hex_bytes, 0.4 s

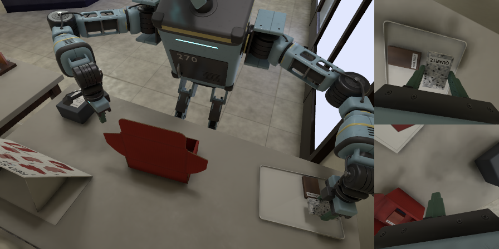R -301 643 573, -1 100 0, -68 -1 73, 0. L 486 713 267, 0 100 0, -22 0 -98, 56. Base. Camera 778, 3 76 65, 100 -4 0

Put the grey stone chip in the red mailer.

800800800800800800FF345E70B66F8047FB80F95C800800800
